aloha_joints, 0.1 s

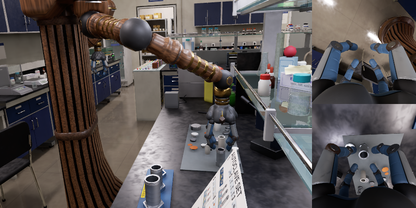R joints 67 86 -118 92 85 -62 -91, 630 -506 117, 0 0 -100, -48 88 0, 68, tips 0 -44 179, 44 0 178, 0 43 178, -44 0 179. L joints -8 -57 95 132 67 -115 108, -55 636 284, 0 0 -100, 90 -43 0, 60, tips 0 40 179, 39 0 178, 0 -39 178, -39 0 178. Torso joints 517. Base. Camera 307 -1538 606, 4 96 -27, 100 -6 -4
[-0.137, -1.001, 1.665, 2.308, 1.177, -2.007, 1.880, 0.30, 0.000, 0.040, 0.179, 0.039, 0.000, 0.178, 0.000, -0.039, 0.178, -0.039, 0.000, 0.178, 1.170, 1.507, -2.059, 1.610, 1.476, -1.089, -1.588, 0.35, 0.000, -0.044, 0.179, 0.044, 0.000, 0.178, 0.000, 0.043, 0.178, -0.044, 0.000, 0.179, 0.517, 0.000, 0.000, 0.000]

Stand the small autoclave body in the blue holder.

[-0.137, -1.001, 1.665, 2.309, 1.177, -2.008, 1.880, 0.30, 0.000, 0.040, 0.178, 0.040, 0.000, 0.179, 0.000, -0.040, 0.179, -0.040, 0.000, 0.179, 1.168, 1.496, -2.064, 1.603, 1.468, -1.084, -1.588, 0.31, 0.000, -0.039, 0.179, 0.040, 0.000, 0.178, 0.000, 0.040, 0.178, -0.040, 0.000, 0.179, 0.516, 0.000, 0.000, 0.000]
